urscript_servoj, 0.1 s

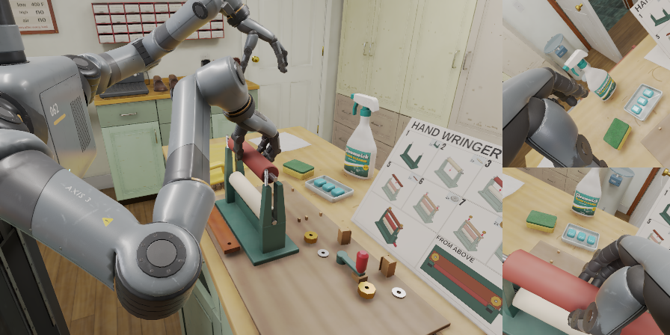R joints 49 40 -42 129 50 -89 71, 488 25 209, -17 28 -95, 96 25 -10, 35, tips 17 20 124, 26 72 124, 6 72 124, -15 71 121. L joints 62 80 -30 118 77 -89 50, 569 253 367, 0 0 -100, -100 0 0, 96, tips 17 13 122, 29 -106 123, 6 -107 125, -18 -107 121. Torso joints 694. Base. Camera 365 -676 503, 16 89 -42, 98 -18 -2
servoj([0.8469, 0.6940, -0.7337, 2.2500, 0.8741, -1.5514, 1.2365]) # right
rq_move(162) # right
set_thumb([0.017, 0.020, 0.124]) # right
set_index([0.026, 0.072, 0.124]) # right
set_middle([0.006, 0.072, 0.124]) # right
set_ring([-0.015, 0.071, 0.121]) # right
servoj([1.0755, 1.3996, -0.5269, 2.0651, 1.3406, -1.5565, 0.8766]) # left
rq_move(0) # left
set_thumb([0.017, 0.013, 0.122]) # left
set_index([0.029, -0.106, 0.123]) # left
set_middle([0.006, -0.107, 0.125]) # left
set_ring([-0.018, -0.107, 0.121]) # left
set_torso([0.694])
set_base([0.000, 0.000, 0.0000])

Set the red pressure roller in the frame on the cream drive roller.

servoj([0.8201, 0.6966, -0.7577, 2.2524, 0.8417, -1.5277, 1.2341]) # right
rq_move(201) # right
set_thumb([0.021, 0.061, 0.108]) # right
set_index([0.024, 0.048, 0.117]) # right
set_middle([0.006, 0.059, 0.120]) # right
set_ring([-0.014, 0.065, 0.120]) # right
servoj([1.0735, 1.4020, -0.5252, 2.0670, 1.3416, -1.5554, 0.8768]) # left
set_base([0.000, 0.000, -0.0001])
